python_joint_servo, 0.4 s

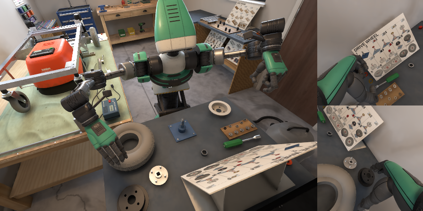R joints 125 59 -90 67 110 -77 -27, 629 -360 198, 0 0 -100, 79 61 0, 96, tips 15 -12 123, 21 106 124, 4 106 125, -13 107 122, -28 104 102. L joints 129 58 -74 95 90 -91 42, 551 238 306, 1 -17 -98, -100 0 -1, 30, tips 16 -16 108, 16 -78 108, 6 -44 74, -10 -40 66, -21 -39 60. Torso joints 150. Base. Camera 959 -212 690, -72 8 -69, 17 98 -7
right.servo_j([2.176, 1.025, -1.568, 1.173, 1.925, -1.347, -0.474])
right.gripper.move(0.096)
right.move_thumb(0.015, -0.012, 0.123)
right.move_index(0.021, 0.106, 0.124)
right.move_middle(0.004, 0.106, 0.125)
right.move_ring(-0.013, 0.107, 0.122)
right.move_little(-0.028, 0.104, 0.102)
left.servo_j([2.257, 1.013, -1.290, 1.658, 1.573, -1.586, 0.734])
left.gripper.move(0.030)
left.move_thumb(0.016, -0.016, 0.108)
left.move_index(0.016, -0.078, 0.108)
left.move_middle(0.006, -0.044, 0.074)
left.move_ring(-0.010, -0.040, 0.066)
left.move_little(-0.021, -0.039, 0.060)
torso.move(0.150)
base.move(0.000, 0.000, 0.000)

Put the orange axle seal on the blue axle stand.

right.servo_j([2.176, 1.024, -1.567, 1.170, 1.925, -1.347, -0.476])
left.servo_j([2.102, 1.137, -1.281, 1.545, 1.590, -1.431, 0.514])
left.move_thumb(0.015, -0.015, 0.108)
left.move_middle(0.006, -0.044, 0.075)
left.move_ring(-0.011, -0.040, 0.066)
